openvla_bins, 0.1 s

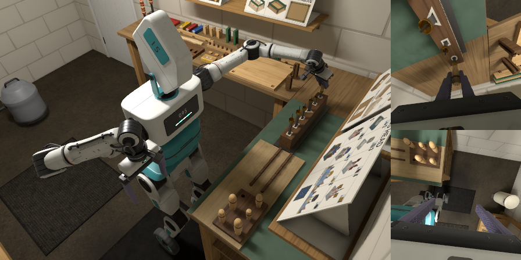R -157 190 1019, 10 70 71, -65 59 -49, 128. L 680 -240 1579, 51 36 78, -56 -55 62, 23. Base. Camera 1182, -10 -70 -71

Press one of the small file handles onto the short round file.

128 128 128 128 128 128 255 128 128 128 128 128 128 73 128 128 128
